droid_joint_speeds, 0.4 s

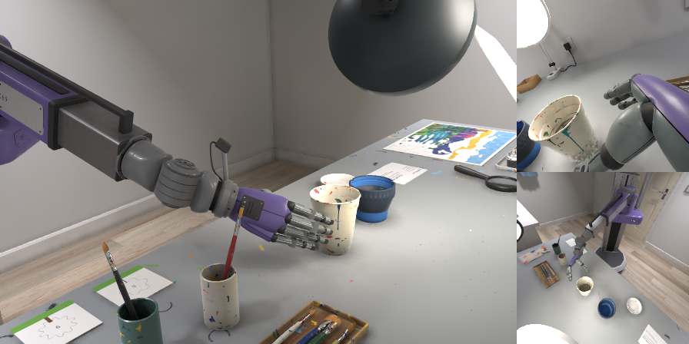R joints 37 72 136 76 -31 -17, 732 -329 98, 70 53 -49, 61 -80 0, 93, tips 15 -10 122, 21 103 119, 4 105 123, -13 105 119, -28 102 98. Torso joints 626. Camera 610 -1112 463, 5 94 -33, 100 -7 -4

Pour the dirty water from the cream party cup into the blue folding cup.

[-0.11, -0.02, 0.031, 0.02, 0.09, 0.02, 0.00, 0.000, 0.000, 0.000, 0.000, 0.000, 0.000, 0.000, 0.000, 0.000, 0.000, 0.000, 0.000, 0.000, 0.000, 0.000, 0.000]
